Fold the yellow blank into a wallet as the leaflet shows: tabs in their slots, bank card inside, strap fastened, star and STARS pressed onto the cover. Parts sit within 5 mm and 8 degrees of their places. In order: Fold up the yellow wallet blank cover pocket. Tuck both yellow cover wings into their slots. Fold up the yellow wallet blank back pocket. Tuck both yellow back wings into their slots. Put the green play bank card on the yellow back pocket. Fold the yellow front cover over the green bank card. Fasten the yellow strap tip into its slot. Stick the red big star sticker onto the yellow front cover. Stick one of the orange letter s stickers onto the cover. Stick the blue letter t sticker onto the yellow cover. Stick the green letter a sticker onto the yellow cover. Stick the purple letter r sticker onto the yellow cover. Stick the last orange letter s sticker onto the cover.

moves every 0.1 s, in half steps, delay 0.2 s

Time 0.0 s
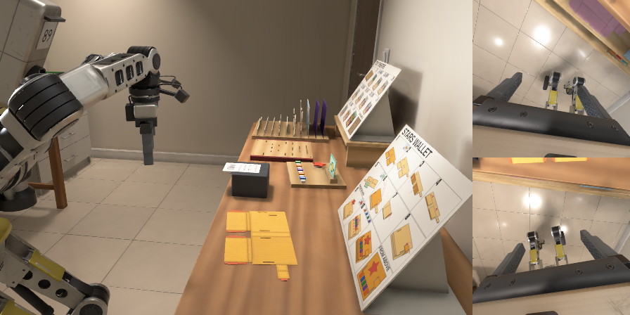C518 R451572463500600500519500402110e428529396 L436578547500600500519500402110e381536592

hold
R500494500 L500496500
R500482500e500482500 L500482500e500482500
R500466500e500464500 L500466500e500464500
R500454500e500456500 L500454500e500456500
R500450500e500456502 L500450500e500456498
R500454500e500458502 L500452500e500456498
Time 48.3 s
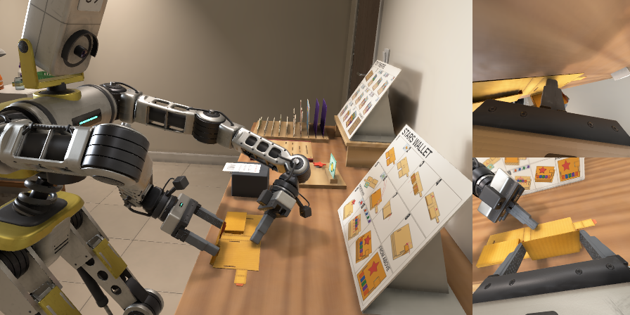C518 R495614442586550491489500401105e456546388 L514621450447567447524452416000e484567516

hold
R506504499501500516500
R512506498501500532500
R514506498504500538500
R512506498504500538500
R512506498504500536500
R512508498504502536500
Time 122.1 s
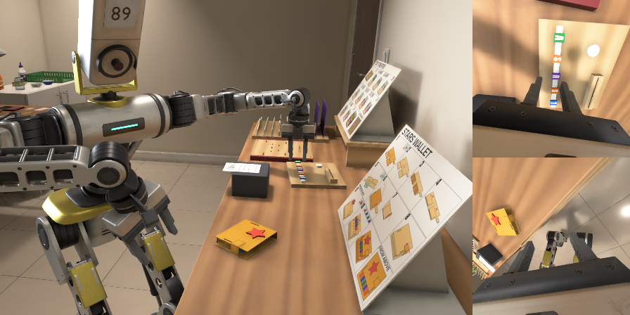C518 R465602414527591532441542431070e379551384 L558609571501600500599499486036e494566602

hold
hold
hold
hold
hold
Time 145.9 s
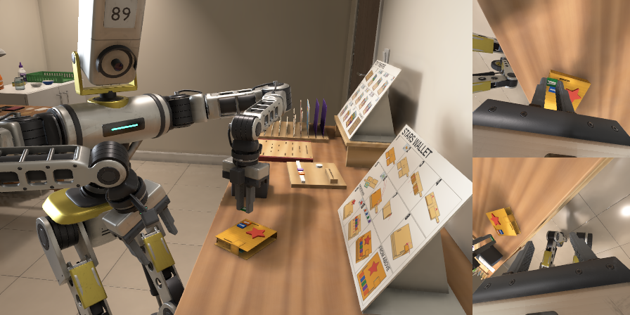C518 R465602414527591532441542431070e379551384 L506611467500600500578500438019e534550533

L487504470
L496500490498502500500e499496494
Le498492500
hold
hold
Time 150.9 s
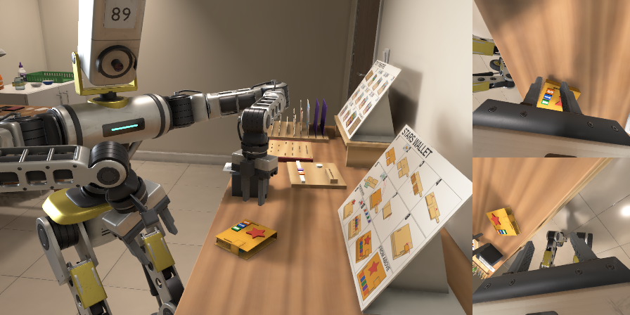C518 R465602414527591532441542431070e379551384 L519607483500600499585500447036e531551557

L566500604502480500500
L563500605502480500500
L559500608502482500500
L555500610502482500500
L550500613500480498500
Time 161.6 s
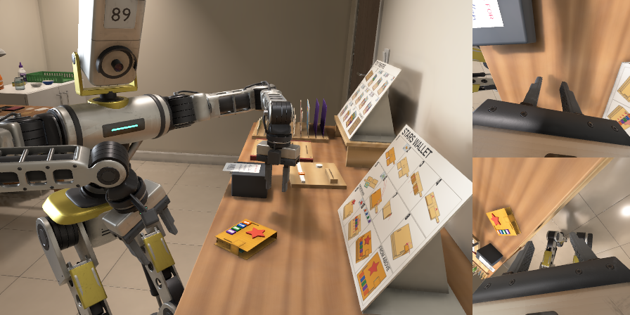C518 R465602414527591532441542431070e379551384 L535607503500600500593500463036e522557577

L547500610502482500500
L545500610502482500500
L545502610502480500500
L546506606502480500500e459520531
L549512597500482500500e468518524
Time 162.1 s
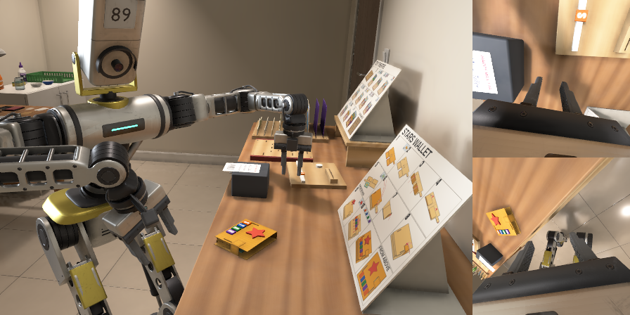C518 R465602414527591532441542431070e379551384 L549607533500600499598500481036e507563594

L542514578500486500500e480510514
L532512555502490500500e491506506
L519506527
hold
L500500500
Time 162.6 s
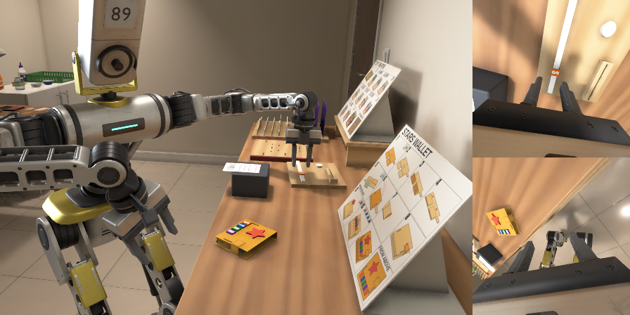C518 R465602414527591532441542431070e379551384 L559610555500600500600500494036e502566597

hold
hold
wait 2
L500518500
L500534500
L500536500
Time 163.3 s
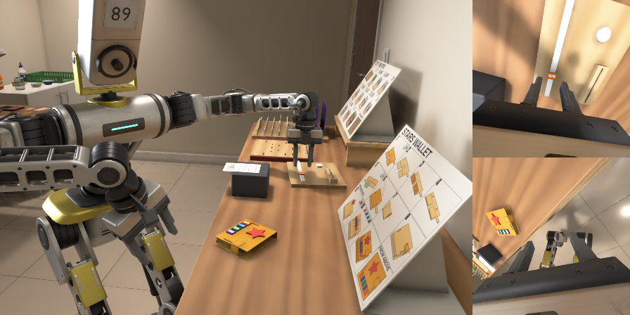C518 R465602414527591532441542431070e379551384 L559612555500600500600500494036e502566597

L500528500
L500516500500500498500
L500506502500500498474
hold
hold
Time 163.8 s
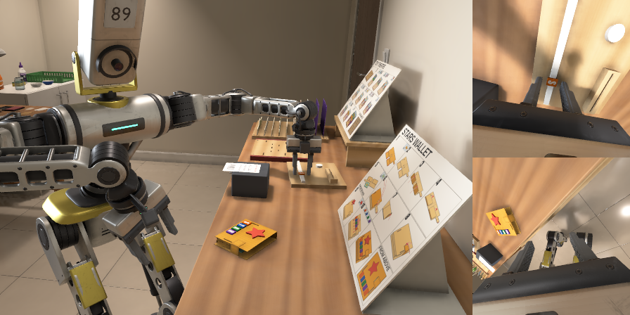C518 R465602414527591532441542431070e379551384 L559618555500600500600500494028e501566598

hold
L499496496
L491480481500504500500
L477464461500508500500
L458462432500512500500
L443472406500516502500
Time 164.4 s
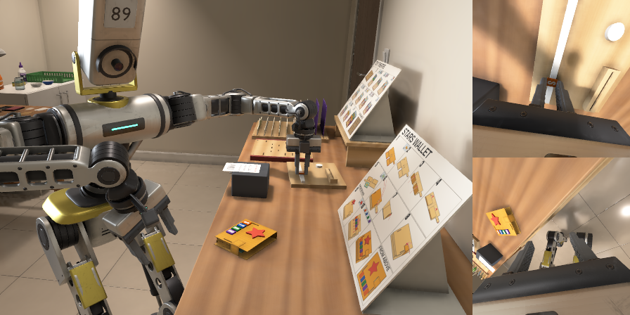C518 R465602414527591532441542431070e379551384 L558615552501600500600499492019e502565598

L435486393500518502500
L433496392500520502500
L435498391498520500500
L434500389498520500500
L432500390498518500500
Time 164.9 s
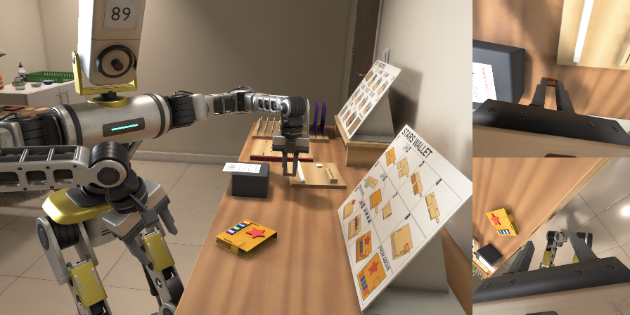C518 R465602414527591532441542431070e379551384 L542610526501600501597500476019e512561589

L433500392498518502500e559470417
L435500391498520502500e557464407
L434500389500520500500e554464391
L432500390500520500500e546470378
L434500389498520500500e533470375
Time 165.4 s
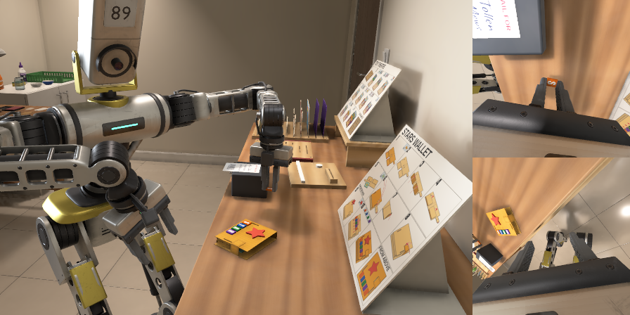C518 R465602414527591532441542431070e379551384 L524610497500600500591500459019e528553565

L435502391498518500500
L435500391498518500500
L438504397498518500500
L443508404498518500500
L454510421498514500500
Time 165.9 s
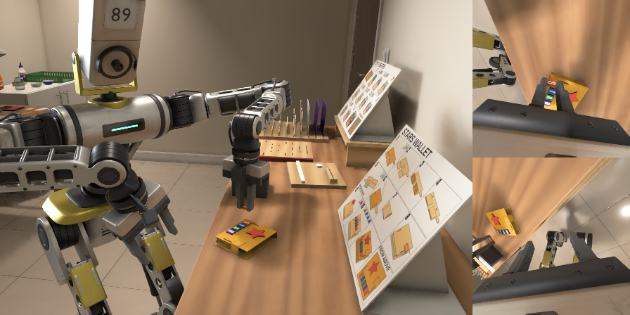C518 R465602414527591532441542431070e379551384 L506610467501600500582500443019e533547530

L468510441498510500500
L484506468
hold
L500500500
hold
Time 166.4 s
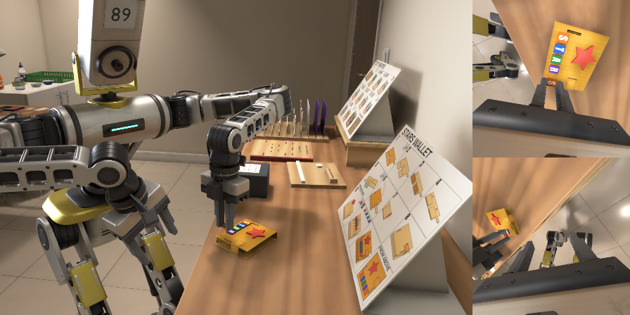C518 R465602414527591532441542431070e379551384 L496612451501600500576499435019e530548515

hold
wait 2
L500514500
L500526500502502502500
L500528500
L500518500500500500500e499502496
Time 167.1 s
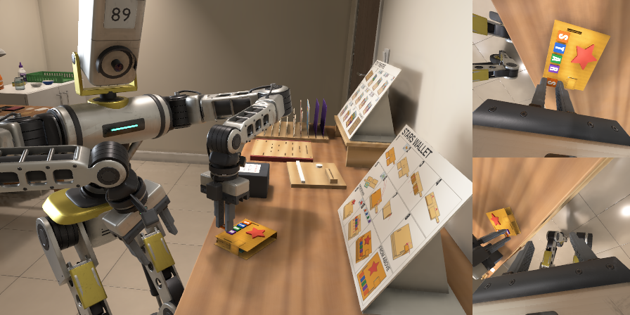C518 R465602414527591532441542431070e379551384 L496614452500600500576500435019e530550514

L500510500
L500502498500500500510
L500502500500500500507
L500500500
hold
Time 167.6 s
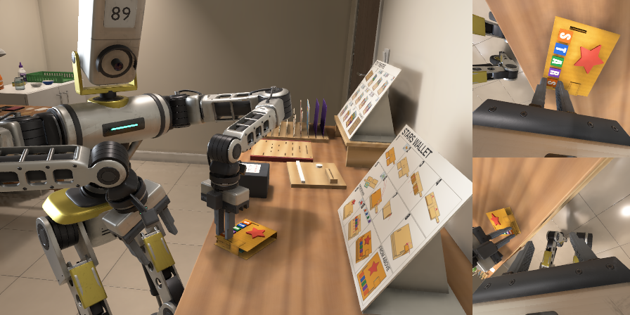C518 R465602414527591532441542431070e379551384 L496618451500600500576500435029e530550514

L500498500
L502490502
L505484505500500500474
hold
hold
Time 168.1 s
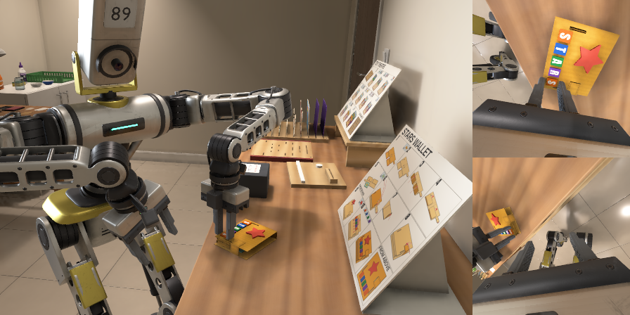C518 R465602414527591532441542431070e379551384 L497616452500600500576500435012e531549515

L500500500
hold
L500504500
L500510500
L500512500
L500508500
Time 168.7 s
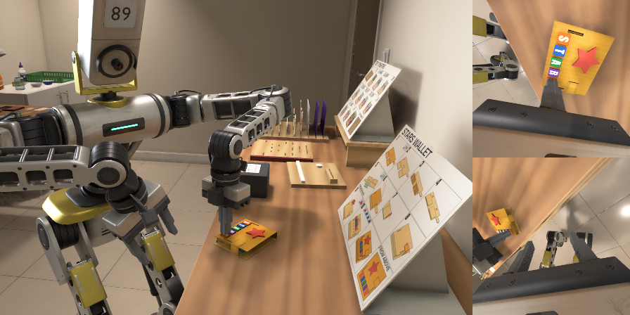C518 R465602414527591532441542431070e379551384 L497616452500600500576500435000e531550515

L500504500
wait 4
L500492500
L502478502500502500540
L518460509500516500540
L538444520500534500540
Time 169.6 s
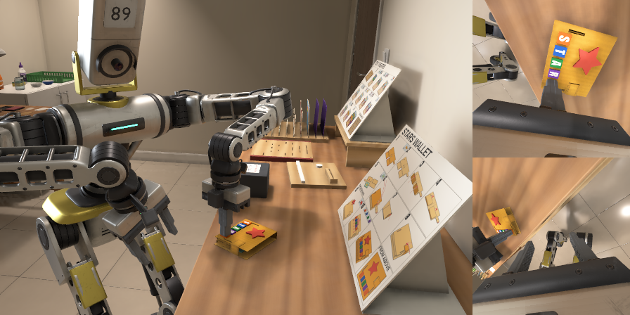C518 R465602414527591532441542431070e379551384 L497616452500600500576500435000e531549515

L556424529500550500540
L563414536500558500540
L554424531500550500530
L540446522502538500500
L522472510502520500500
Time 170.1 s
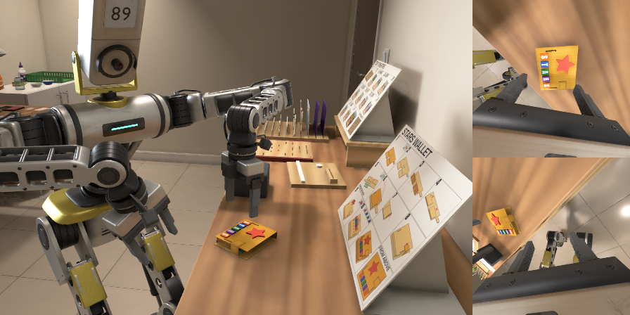C518 R465602414527591532441542431070e379551384 L509598459500600500545500411106e532543529

L509492503500506500500
hold
L498500500
hold
L500500500
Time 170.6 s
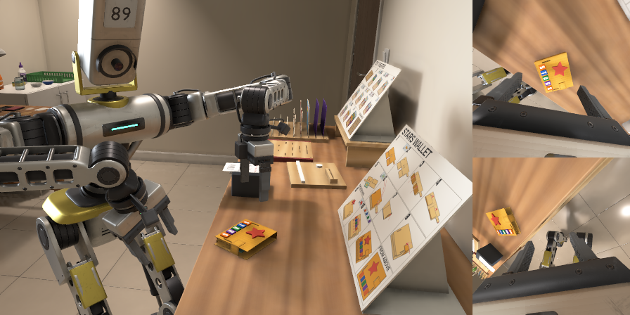C518 R465602414527591532441542431070e379551384 L514592461500600500533500406110e532543531

hold
hold
hold
hold
hold
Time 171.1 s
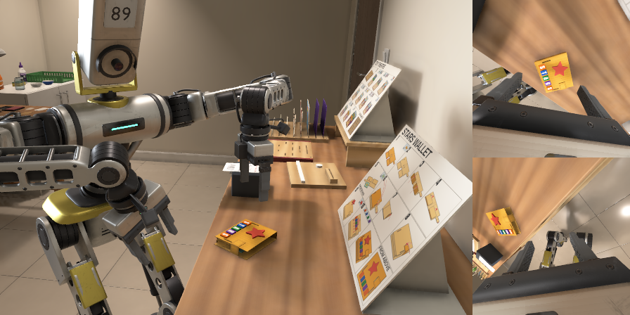C518 R465602414527591532441542431070e379551384 L513592461500600500534500406110e532543530

hold
hold
hold
hold
hold
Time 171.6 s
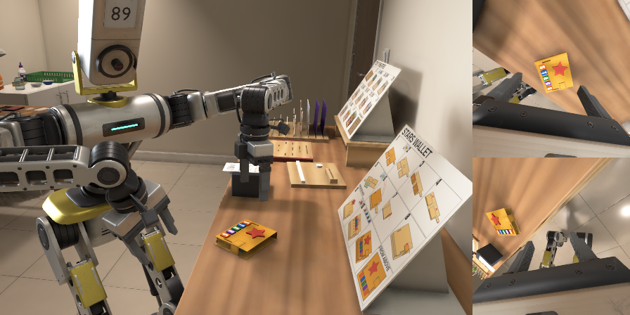C518 R465602414527591532441542431070e379551384 L513592461500600500534500406110e532543530

done
